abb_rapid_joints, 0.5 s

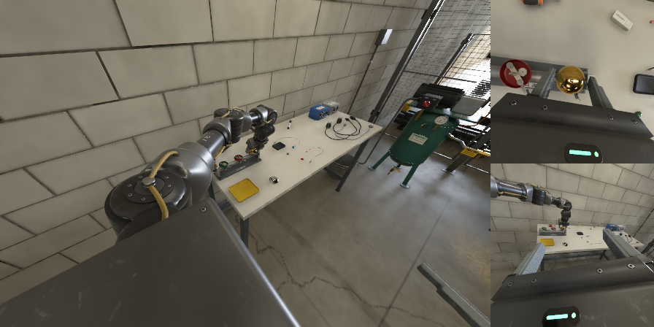R joints 90 54 -94 144 -1 -18 -116, 415 -43 406, 31 95 -7, 88 -26 40, 110. L joints 79 47 -91 40 -72 -27 -13, 589 680 86, 5 50 -87, 100 -9 1, 62. Torso joints 775. Camera 100 69 659, 44 61 -66, 81 -58 0
T_ROB_R: MoveAbsJ [89.7,54.2,-94.1,143.8,-0.6,-18.0,-116.1], vmax, fine, tool0;
T_ROB_R: g_MoveTo 110.0;
T_ROB_L: MoveAbsJ [79.4,47.0,-90.9,40.3,-71.9,-27.3,-12.6], vmax, fine, tool0;
T_ROB_L: g_MoveTo 61.8;
Set_torso [774.8];

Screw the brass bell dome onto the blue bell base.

T_ROB_R: MoveAbsJ [89.8,54.4,-94.0,143.7,-0.7,-17.7,-115.9], vmax, fine, tool0;
T_ROB_L: MoveAbsJ [79.2,65.8,-95.9,67.5,-49.7,-16.5,-54.4], vmax, fine, tool0;
T_ROB_L: g_MoveTo 50.9;
